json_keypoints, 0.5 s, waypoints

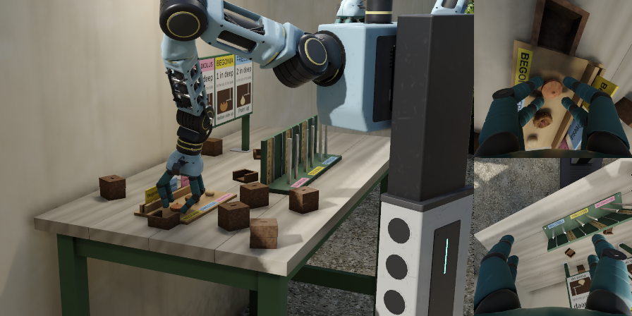R 370 -295 370, 0 0 -100, 0 100 0, 112, tips 19 -66 131, 19 66 131, -19 66 131, -19 -66 131. L 337 368 29, 21 10 -97, 78 59 23, 28, tips 19 22 131, 19 -22 131, -19 -22 131, -19 22 131. Base. Camera -871 1238 498, 73 -64 -24, -66 -75 0
{"right": {"points": [370.3, -295.4, 490.2, 370.0, -361.2, 370.2, 370.3, -229.5, 370.3], "thumb": [18.6, -65.8, 131.2], "index": [18.6, 65.7, 131.2], "middle": [-18.6, 65.7, 131.2], "ring": [-18.6, -65.7, 131.2]}, "left": {"points": [312.3, 356.3, 145.8, 356.1, 382.0, 34.4, 318.6, 353.7, 23.6], "thumb": [18.6, 22.4, 131.3], "index": [18.6, -22.0, 131.2], "middle": [-18.6, -22.1, 131.1], "ring": [-18.6, 22.1, 131.1]}, "base": [0.0, 0.0, 0.000]}

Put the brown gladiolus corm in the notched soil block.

{"right": {"points": [370.2, -295.4, 490.2, 370.1, -361.2, 370.1, 370.3, -229.5, 370.2]}, "left": {"points": [299.5, 368.6, 144.8, 328.1, 381.8, 28.6, 311.8, 370.8, 25.1], "thumb": [18.6, 5.2, 124.7], "index": [18.6, 2.7, 121.0], "middle": [-18.6, 2.8, 121.1], "ring": [-18.6, -2.5, 121.0]}}
